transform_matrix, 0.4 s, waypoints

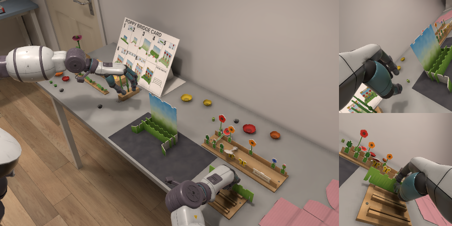R 792 -109 42, 45 4 -89, 89 8 46, 0, tips 27 75 142, 30 88 155, 8 54 93. L 708 484 148, 36 -14 -92, -86 33 -38, 26, tips 22 -34 153, 30 -81 155, 5 -81 154. Base. Camera 322 -577 922, 37 67 -64, 85 -52 -4
right matrix: -0.088 0.887 0.454 0.792 0.996 0.077 0.041 -0.109 0.001 0.456 -0.890 0.042; gripper: 0.000; thumb: 0.027 0.075 0.142; index: 0.030 0.088 0.155; middle: 0.008 0.054 0.093
left matrix: -0.357 -0.863 0.357 0.708 -0.934 0.329 -0.136 0.484 0.000 -0.382 -0.924 0.148; gripper: 0.026; thumb: 0.022 -0.034 0.153; index: 0.030 -0.081 0.155; middle: 0.005 -0.081 0.154
base: 0.000 0.000 0.000

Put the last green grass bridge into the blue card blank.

right matrix: -0.089 0.887 0.453 0.759 0.996 0.078 0.042 -0.057 0.002 0.455 -0.890 0.078; thumb: 0.027 0.078 0.140; index: 0.030 0.084 0.155
left matrix: -0.357 -0.863 0.358 0.708 -0.934 0.329 -0.137 0.484 0.000 -0.383 -0.924 0.148
